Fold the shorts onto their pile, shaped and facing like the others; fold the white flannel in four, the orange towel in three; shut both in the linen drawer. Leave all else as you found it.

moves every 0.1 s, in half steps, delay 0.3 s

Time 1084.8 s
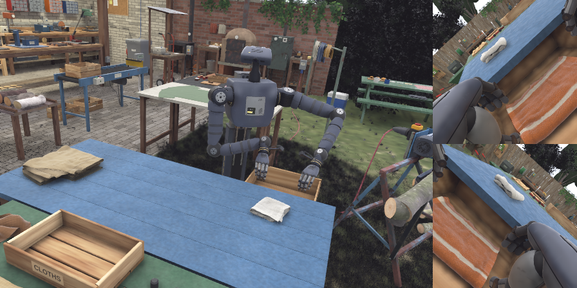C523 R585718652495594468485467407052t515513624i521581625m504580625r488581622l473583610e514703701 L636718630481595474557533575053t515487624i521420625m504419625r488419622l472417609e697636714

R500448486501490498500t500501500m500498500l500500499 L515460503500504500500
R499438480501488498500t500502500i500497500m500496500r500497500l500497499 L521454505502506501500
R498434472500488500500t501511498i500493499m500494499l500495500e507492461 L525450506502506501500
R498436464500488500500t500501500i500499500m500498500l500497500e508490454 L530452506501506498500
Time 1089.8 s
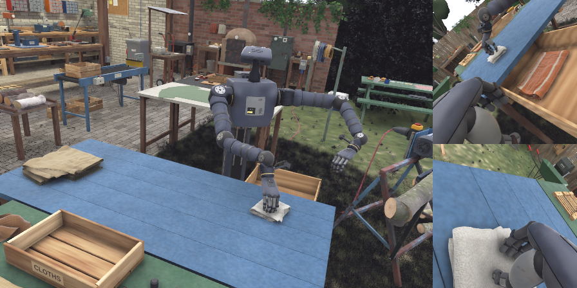C523 R578706554500600500520500402029t515525624i521569626m504569625r488570622l472572609e525662643 L682693642479597485578526557053t515487624i521420625m504419625r488419622l472417609e703620731

R500504500i501501500
hold
Rt500499501
hold
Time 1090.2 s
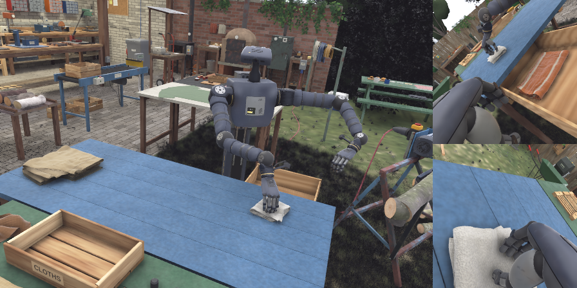C523 R578706554500600500520500402029t515525624i521569626m504570625r488570622l472572609e525663643 L682693642479597485578526557053t515487624i521420625m504419625r488419622l472417609e703620731

R500502500
Rt500499500
R500504500m500499500
Ri500501500
hold
Rt500498500i499501500
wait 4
R498504499
hold
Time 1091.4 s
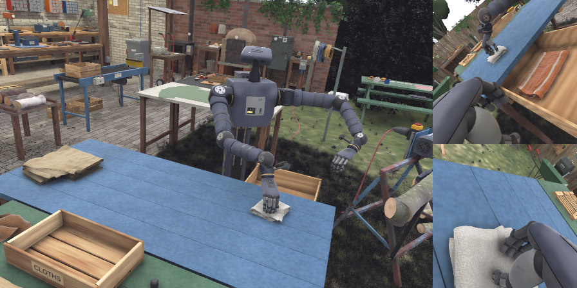C523 R578707554500600500520500402030t515524624i521569625m504569625r488570622l472572609e525662643 L682693642479597485578526557053t515487624i521420625m504419625r488419622l472417609e703620731

R500504503i501501500m500501500
R501504508
R504504512500498500500
R506504516500496500500
R508504520503496500500
R510504524503496500500m500499500
R510504524500494500500
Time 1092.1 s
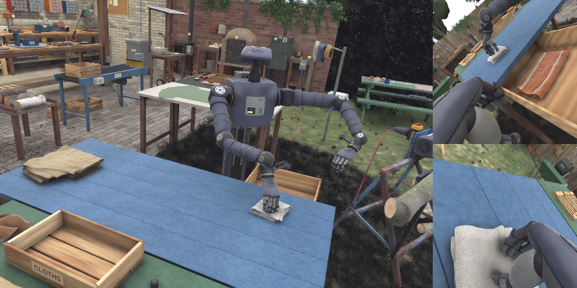C523 R579707555500600499520500402030t515524624i521570625m504570625r488570622l472572609e524664643 L682693642479597485578526557053t515487624i521420625m504419625r488419622l472417609e703620731

R510506524500494500500t501499500
R510506524502494501500
R511504527
R511504527501496498500
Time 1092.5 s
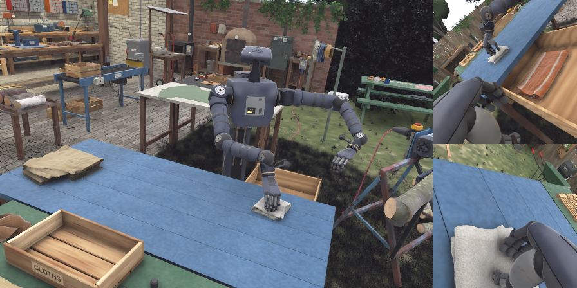C523 R581707560500600499524500403030t515524624i521570625m504570625r488570622l472572609e523667645 L682693642479597485578526557053t515487624i521420625m504419625r488419622l472417609e703620731

R510506524501494498500
R510506524502494501500i500500501
R509506526502494501500t500498501
R511504527i499499500
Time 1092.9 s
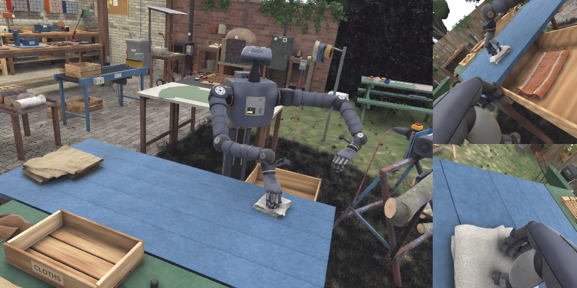C523 R583707565500600500527500404030t515525624i521570625m504570625r488570622l472572609e521670647 L682693642479597485578526557053t515487624i521420625m504419625r488419622l472417609e703620731

R512506525503496500500
R510506524503494500500
R508506523500494500500
R508506520500496500500
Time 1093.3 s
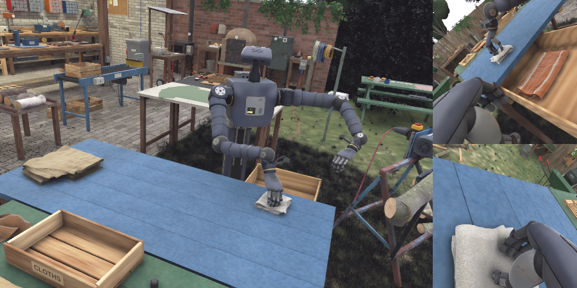C523 R585707570500600500531500405030t515525624i521569626m504570625r488570622l472572609e520672649 L682693642479597485578526557053t515487624i521420625m504419625r488419622l472417609e703620731

R506506516i501500500
R505506511502498501500
hold
hold
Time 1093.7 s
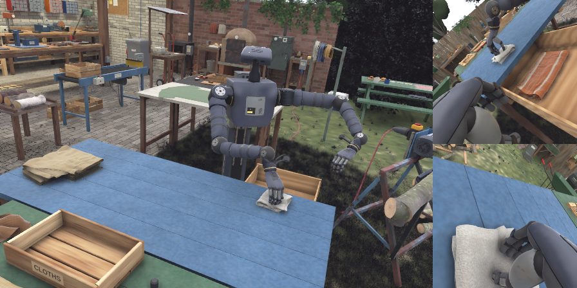C523 R587707574500600499534499406030t515524625i520569625m504569625r488570622l472572609e519674650 L682693642479597485578526557053t515487624i521420625m504419625r488419622l472417609e703620731

hold
R501506506t500498500
R503506509501498498500m501500500
R507506515
R509504518502498501500
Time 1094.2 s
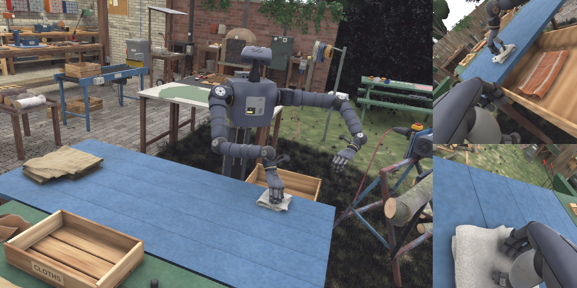C523 R587707575500600500535500406029t515524625i521569625m504569625r488570622l472572609e519674650 L682693642479597485578526557053t515487624i521420625m504419625r488419622l472417609e703620731

R511506522502496501500t501498500
R510506524i500501500
R511506527502496501500m500500501
R511506527502496501500m499500501
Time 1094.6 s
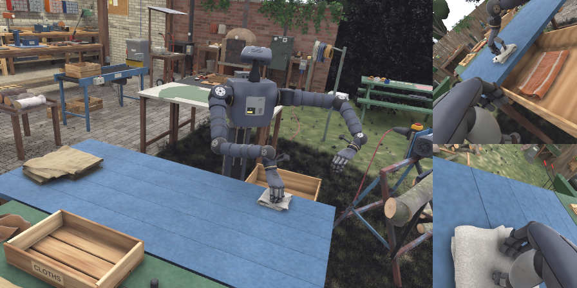C523 R588707577500600500535500406030t515524624i521569625m505569625r488570622l472572609e519675651 L682693642479597485578526557053t515487624i521420625m504419625r488419622l472417609e703620731

R513504526501496498500
R513504526501496498500
R512506528502496501500
R511504527502496501500
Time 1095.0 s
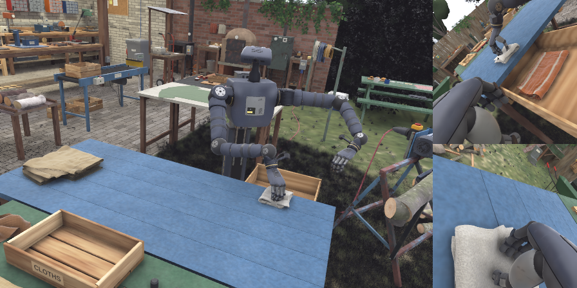C523 R590707582500600500538500407030t515524624i521570625m505569625r488570622l472572609e519677653 L682693642479597485578526557053t515487624i521420625m504419625r488419622l472417609e703620731

R512504525
R512506525502496501500
R513506526m500500499
R512504528501496498500i500500501
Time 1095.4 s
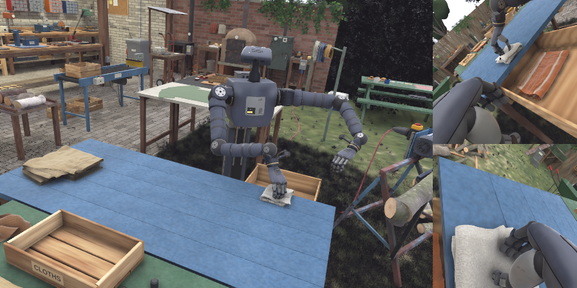C523 R593707588500600500541500409030t515524624i521570625m504569626r488570622l472572609e518679655 L682693642479597485578526557053t515487624i521420625m504419625r488419622l472417609e703620731

R511504527501496498500
R508506523502496501500
R509506518
R507506515502498501500
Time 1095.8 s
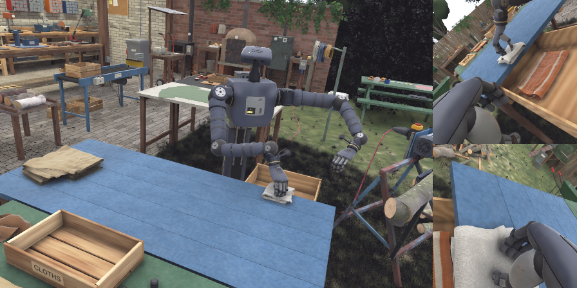C523 R595707593500600500543500410030t515524624i521570625m504569625r488570622l472572609e519681656 L682693642479597485578526557053t515487624i521420625m504419625r488419622l472417609e703620731

R504506512i500500499m501499501
Rr500500499
Rt501499501
hold
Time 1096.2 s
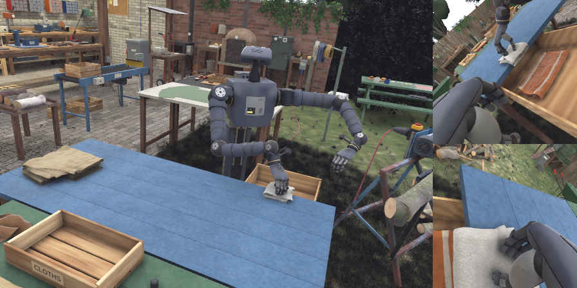C523 R597707596500600500544500410030t515524624i521569626m504569625r488570622l472572609e519682657 L682693642479597485578526557053t515487624i521420625m504419625r488419622l472417609e703620731

Rt500499501
R500496500500500500500t500489500i501510500m500510500r500509501l500508500
R500488503498500499500t500478499i501521499m500521499r500515501l500517500
R500478503498502499500t501466498i501532499m500530499r500523500l500522498
R499468502497504498500t501467496i500529497m500531497r500518500l500517497
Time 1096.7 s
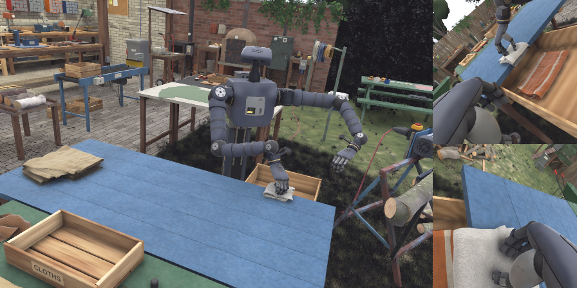C523 R597707597500600500545500411029t515524625i521569625m505569626r488570621l472572609e519682658 L682693642479597485578526557053t515487624i521420625m504419625r488419622l472417609e703620731

R500460503492506497500t500485498i499510500m500514499r500513499e499492492
R501460508490510498500t499502500i499498501m499500500e490488486
R504460512485514494500t499509502i500493502m500493502r500502500e488490489
R506460516481516492500i500496501l500502499
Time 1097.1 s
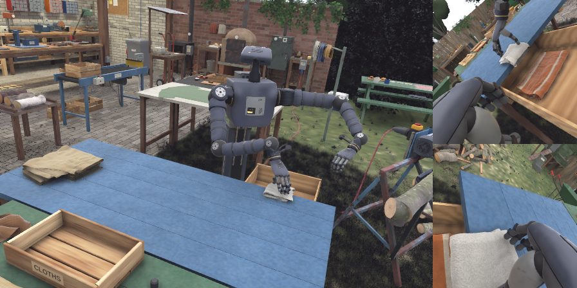C523 R597702598501600499543499410090t516493624i522600624m504598625r488591622l472594607e519681657 L682693642479597485578526558053t515487624i521420625m504419625r488419622l472417609e703620731

R507468522479516492500
R510478524477516494500t500502500m500499500
R513486526479518495500t500501500
R514496529479518495500
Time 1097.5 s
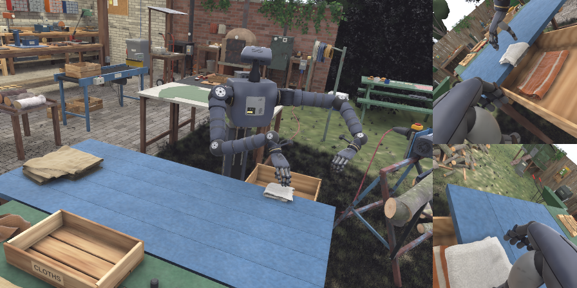C523 R598693600505599486533485407086t515496624i521597625m504597625r488597622l472595607e517680656 L682693642479597485578526557053t515487624i521420625m504419625r488419622l472417609e703620731

R513500531476516496500
R513504534475516497500
R516504536477518498500
R516506536478518497500
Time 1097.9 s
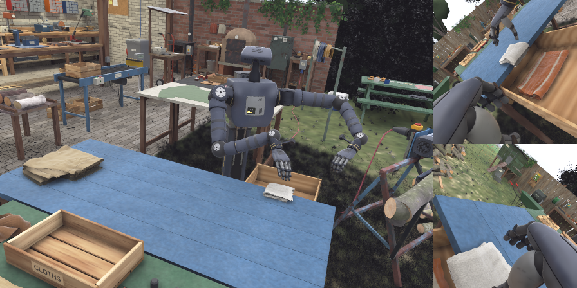C523 R600690605506595471521470407084t515497624i521596625m504597625r488597622l473595607e520684660 L682693642479597485578526558053t515487624i521420625m504419625r488419622l472417609e703620731

R516504533478516497500
R514508532477516498500
R514514529476518500500e527506517
R515522530477518501500
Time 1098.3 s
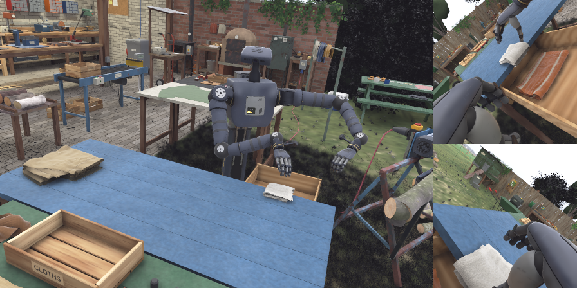C523 R604691612503588452507452413084t515497624i521596625m504597625r488597622l473595607e524688666 L682693642479597485578526557053t515487624i521420625m504419625r488419622l472417609e703620731

R515530527479518502500e530502516
R514538525479518502500e530496509
R510540517477516501500e530490499
R507542507479514502500e528488495
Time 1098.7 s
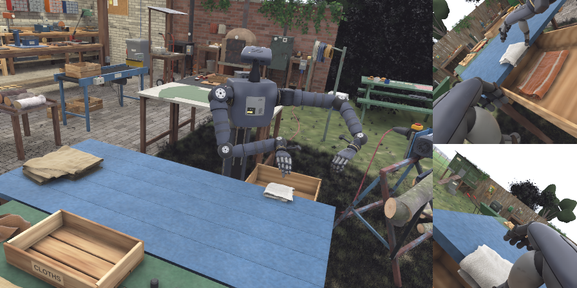C523 R607693618497579439497439421084t515497624i521596625m504597625r488597622l473595607e529690670 L682693642479597485578526557053t515487624i521420625m504419625r488419622l472417609e703620731

R503542502482512505500e527492499
R500540497485510504500e523498509
R501538496489508502500e520502514
R499534494492506501500e517500514
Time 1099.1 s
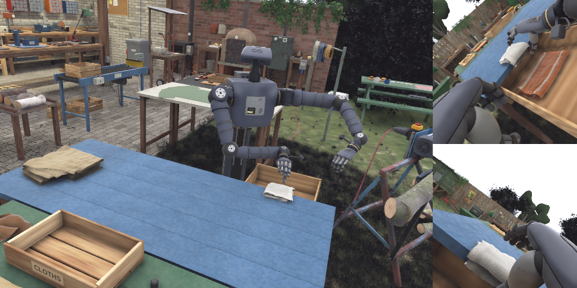C523 R609701621488568427489426433084t515497624i521596625m504597625r488597622l473595607e536688671 L682693642479597485578526558053t515487624i521420625m504419625r488419622l472417609e703620731

R500522497494504501500
hold
hold
hold
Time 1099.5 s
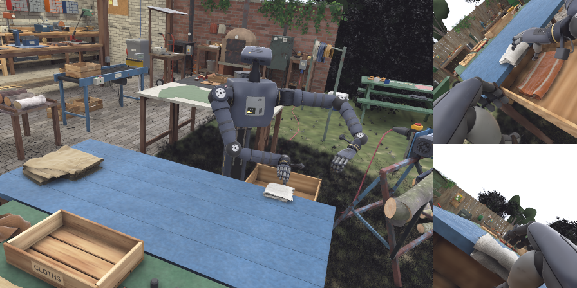C523 R608710620481559422487420442084t515497624i521596625m504597625r488597622l473595607e541688674 L682693642479597485578526557053t515487624i521420625m504419625r488419622l472417609e703620731

R498500496
R497500493
R497500491
R495500489498500499500
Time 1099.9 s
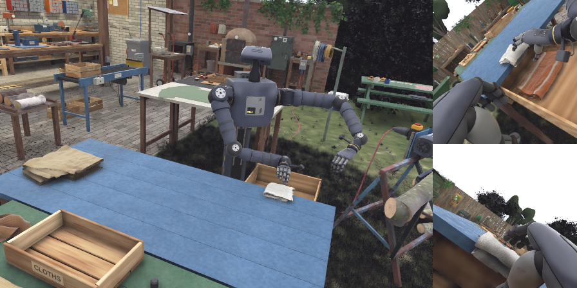C523 R608710620481559422487419442084t515497624i521596625m504597625r488597622l473595607e541688674 L682693642479597485578526557053t515487624i521420625m504419625r488419622l472417609e703620731

R495502489
R495502489
R495500489
R494500488499500502500
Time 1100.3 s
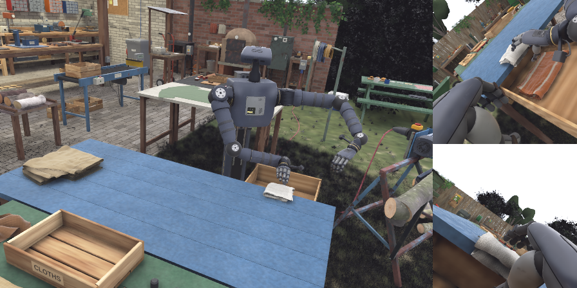C523 R608710618481559421486419443084t515497624i521596625m504597625r488597622l473595607e541688674 L682693642479597485578526557053t515487624i521420625m504419625r488419622l472417609e703620731

R495502489
R495502489
R495502489
R495502489
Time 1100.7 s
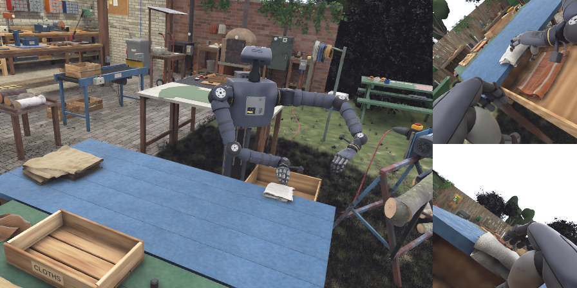C523 R607711616481558421486419443084t515497624i521596625m504597625r488597622l473595607e540687673 L682693642479597485578526557053t515487624i521420625m504419625r488419622l472417609e703620731

R495500489
R494500491498500499500
R494500491
R495502489
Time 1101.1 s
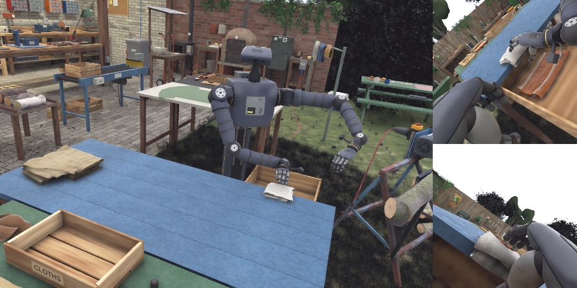C523 R606711613481558421487419443084t515497624i521596625m504597625r488597622l473595607e539687672 L682693642479597485578526557053t515487624i521420625m504419625r488419622l472417609e703620731

R495502489
R495500489
R495500489
R495500489
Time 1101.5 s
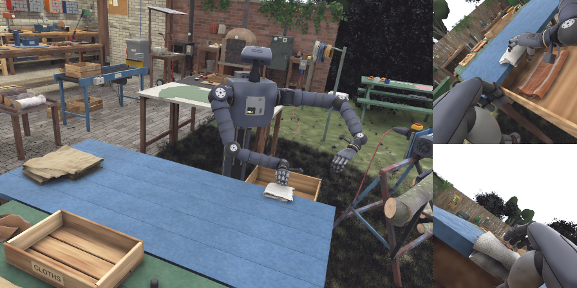C523 R605711611481558420486418444084t515497624i521596625m504597625r488597622l473595607e538687671 L682693642479597485578526557053t515487624i521420625m504419625r488419622l472417609e703620731

R495500489
R495500489
R495500489
R495500489
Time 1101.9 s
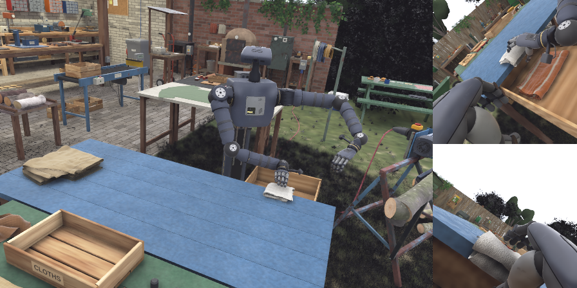C523 R604712609481558420486418444084t515497624i521596625m504597625r488597622l473595607e538687670 L682693642479597485578526557053t515487624i521420625m504419625r488419622l472417609e703620731

R497500491e499494487
R497500491e498492486
R495502489e498494489
R495502489e497494491
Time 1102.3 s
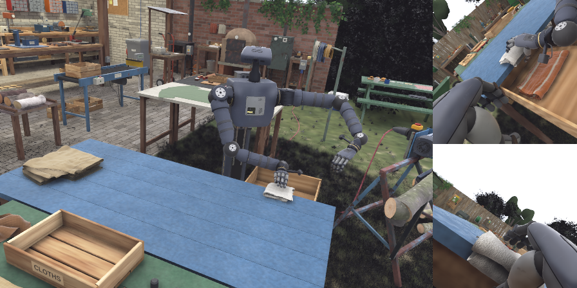C523 R603712606481558421486418444084t515497624i521596625m504597625r488597622l473595607e537686669 L682693642479597485578526557053t515487624i521420625m504419625r488419622l472417609e703620731

R495500489e497494491
R495500489e497494491
R495500489
R495500489
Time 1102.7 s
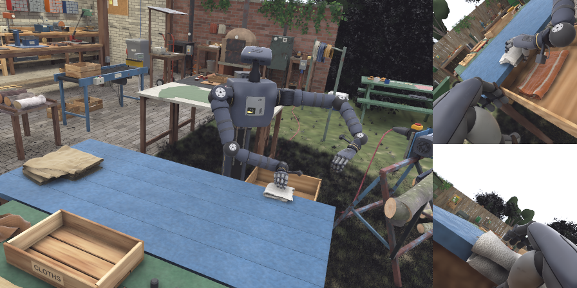C523 R602712604481558420486418444084t515497624i521596625m504597625r488597622l473595607e537685667 L682693642479597485578526557053t515487624i521420625m504419625r488419622l472417609e703620731

R496500492
hold
hold
R500498503499500502500t500503500i500499500m500498500r500499500l500498501
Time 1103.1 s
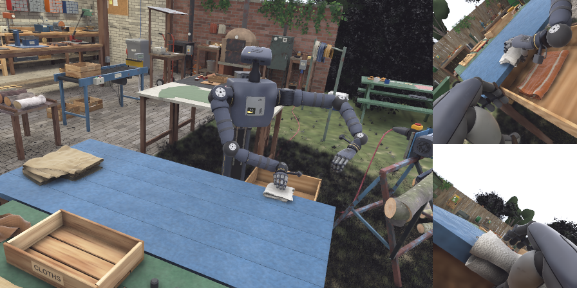C523 R601712602481558420486418444084t515497624i521596625m504597625r488597622l473595607e536684665 L682693642479597485578526557053t515487624i521420625m504419625r488419622l472417609e703620731

R501494506t500506500i500495500m500495500r500496500l500495502
R503494507t500506500
R501496506t500506500i500495500m500495500r500495500l500495501
R499496504t500506500i500495500m500495500r500495500l500495501
R499494504t500506500i500495500m500495500r500495500l500495500
